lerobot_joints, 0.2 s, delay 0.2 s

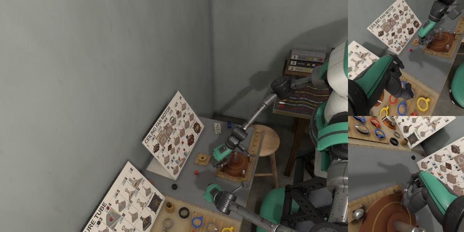R joints 54 19 -86 81 34 -45 38, 464 69 58, -2 0 -100, 77 63 -1, 1, tips 17 35 106, 19 59 108, 6 44 67, -10 40 59, -21 40 54. L joints 73 88 -95 109 107 -36 -26, 401 319 188, -11 -14 -98, -82 58 1, 31, tips 16 -15 107, 16 -78 108, 6 -44 75, -10 -40 66, -22 -39 59. Torso joints 360. Base. Camera 238 837 1235, 37 -62 -70, -91 -39 -13
{"right_j1.pos": 53.6, "right_j2.pos": 18.5, "right_j3.pos": -86.4, "right_j4.pos": 81.4, "right_j5.pos": 33.9, "right_j6.pos": -45.2, "right_j7.pos": 37.7, "right_grip.pos": 1, "right_thumb_x.pos": 17.4, "right_thumb_y.pos": 34.9, "right_thumb_z.pos": 106.0, "right_index_x.pos": 19.1, "right_index_y.pos": 59.1, "right_index_z.pos": 107.7, "right_middle_x.pos": 6.5, "right_middle_y.pos": 43.7, "right_middle_z.pos": 66.5, "right_ring_x.pos": -9.5, "right_ring_y.pos": 40.1, "right_ring_z.pos": 59.1, "right_little_x.pos": -21.2, "right_little_y.pos": 40.0, "right_little_z.pos": 53.9, "left_j1.pos": 73.1, "left_j2.pos": 87.8, "left_j3.pos": -95.2, "left_j4.pos": 109.4, "left_j5.pos": 107.4, "left_j6.pos": -36.0, "left_j7.pos": -25.6, "left_grip.pos": 32, "left_thumb_x.pos": 15.7, "left_thumb_y.pos": -15.1, "left_thumb_z.pos": 107.2, "left_index_x.pos": 15.8, "left_index_y.pos": -78.5, "left_index_z.pos": 107.6, "left_middle_x.pos": 6.5, "left_middle_y.pos": -43.6, "left_middle_z.pos": 74.6, "left_ring_x.pos": -9.9, "left_ring_y.pos": -40.1, "left_ring_z.pos": 66.2, "left_little_x.pos": -21.5, "left_little_y.pos": -38.9, "left_little_z.pos": 59.4, "t1.pos": 359.8, "forward.pos": 0.0, "left.pos": 0.0, "turn_left.pos": 0.0}

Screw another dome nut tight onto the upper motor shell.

{"right_j1.pos": 45.3, "right_j2.pos": 5.2, "right_j3.pos": -79.3, "right_j4.pos": 76.1, "right_j5.pos": 7.5, "right_j6.pos": -79.7, "right_j7.pos": 86.4, "right_grip.pos": 0, "right_thumb_x.pos": 18.5, "right_thumb_y.pos": 45.2, "right_thumb_z.pos": 100.4, "right_index_x.pos": 20.3, "right_index_y.pos": 48.5, "right_index_z.pos": 101.8, "right_middle_x.pos": 6.5, "right_middle_y.pos": 43.7, "right_middle_z.pos": 64.0, "right_ring_x.pos": -9.5, "right_ring_y.pos": 41.1, "right_ring_z.pos": 57.5, "right_little_x.pos": -21.2, "right_little_y.pos": 41.0, "right_little_z.pos": 52.1, "left_j1.pos": 73.1, "left_j2.pos": 87.8, "left_j3.pos": -95.1, "left_j4.pos": 109.3, "left_j5.pos": 107.5, "left_j6.pos": -36.0, "left_j7.pos": -25.6, "left_grip.pos": 33, "left_thumb_x.pos": 15.8, "left_thumb_y.pos": -15.2, "left_thumb_z.pos": 108.0, "left_index_x.pos": 15.7, "left_index_y.pos": -78.3, "left_index_z.pos": 108.4, "left_middle_x.pos": 5.7, "left_middle_y.pos": -44.1, "left_middle_z.pos": 74.6, "left_ring_x.pos": -10.0, "left_ring_y.pos": -40.2, "left_ring_z.pos": 65.7, "left_little_x.pos": -21.3, "left_little_y.pos": -38.9, "left_little_z.pos": 59.4, "t1.pos": 359.3, "forward.pos": -0.1, "left.pos": 0.0, "turn_left.pos": 0.0}
